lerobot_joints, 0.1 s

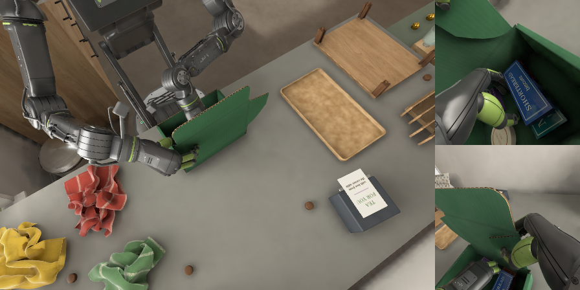R joints 37 28 -26 92 70 -62 33, 551 -79 177, -14 76 -64, 99 17 -1, 4, tips 16 37 122, 22 57 123, 3 54 124, -10 41 57, -22 40 52. L joints 39 10 -66 94 3 -89 57, 476 -8 18, 3 13 -99, -100 8 -1, 49, tips 15 -15 125, 24 -80 125, 6 -78 125, -10 -40 66, -22 -39 60. Torso joints 410. Base. Camera 807 -129 741, -36 17 -92, 56 83 -6
{"right_j1.pos": 36.5, "right_j2.pos": 28.0, "right_j3.pos": -25.7, "right_j4.pos": 92.0, "right_j5.pos": 69.6, "right_j6.pos": -61.6, "right_j7.pos": 32.6, "right_grip.pos": 4, "right_thumb_x.pos": 15.8, "right_thumb_y.pos": 37.0, "right_thumb_z.pos": 121.7, "right_index_x.pos": 22.1, "right_index_y.pos": 56.9, "right_index_z.pos": 122.7, "right_middle_x.pos": 3.4, "right_middle_y.pos": 54.1, "right_middle_z.pos": 124.2, "right_ring_x.pos": -9.6, "right_ring_y.pos": 41.2, "right_ring_z.pos": 57.2, "right_little_x.pos": -21.5, "right_little_y.pos": 40.3, "right_little_z.pos": 52.3, "left_j1.pos": 39.3, "left_j2.pos": 9.5, "left_j3.pos": -65.6, "left_j4.pos": 94.1, "left_j5.pos": 3.4, "left_j6.pos": -88.8, "left_j7.pos": 57.1, "left_grip.pos": 51, "left_thumb_x.pos": 15.0, "left_thumb_y.pos": -14.9, "left_thumb_z.pos": 124.6, "left_index_x.pos": 24.1, "left_index_y.pos": -80.1, "left_index_z.pos": 125.3, "left_middle_x.pos": 6.3, "left_middle_y.pos": -77.5, "left_middle_z.pos": 125.5, "left_ring_x.pos": -9.9, "left_ring_y.pos": -40.2, "left_ring_z.pos": 66.4, "left_little_x.pos": -21.5, "left_little_y.pos": -39.2, "left_little_z.pos": 60.0, "t1.pos": 409.7, "forward.pos": 0.0, "left.pos": 0.0, "turn_left.pos": 0.0}

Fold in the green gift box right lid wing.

{"right_j1.pos": 34.4, "right_j2.pos": 31.0, "right_j3.pos": -23.8, "right_j4.pos": 94.8, "right_j5.pos": 71.7, "right_j6.pos": -62.5, "right_j7.pos": 32.4, "right_grip.pos": 6, "right_thumb_x.pos": 15.3, "right_thumb_y.pos": 34.9, "right_thumb_z.pos": 121.7, "right_index_x.pos": 22.1, "right_index_y.pos": 60.0, "right_index_z.pos": 123.1, "right_middle_x.pos": 1.9, "right_middle_y.pos": 55.7, "right_middle_z.pos": 123.6, "right_ring_x.pos": -9.6, "right_ring_y.pos": 41.1, "right_ring_z.pos": 58.6, "right_little_x.pos": -20.9, "right_little_y.pos": 39.9, "right_little_z.pos": 52.9, "left_j1.pos": 38.8, "left_j2.pos": 9.4, "left_j3.pos": -66.1, "left_j4.pos": 92.7, "left_j5.pos": 3.5, "left_j6.pos": -88.2, "left_j7.pos": 57.2, "left_grip.pos": 52, "left_thumb_x.pos": 16.0, "left_thumb_y.pos": -17.4, "left_thumb_z.pos": 124.1, "left_index_x.pos": 23.7, "left_index_y.pos": -81.2, "left_index_z.pos": 125.3, "left_middle_x.pos": 6.3, "left_middle_y.pos": -75.5, "left_middle_z.pos": 125.0, "left_ring_x.pos": -9.9, "left_ring_y.pos": -40.2, "left_ring_z.pos": 65.9, "left_little_x.pos": -21.4, "left_little_y.pos": -39.3, "left_little_z.pos": 59.1, "t1.pos": 409.2, "forward.pos": 0.2, "left.pos": 0.2, "turn_left.pos": 0.0}
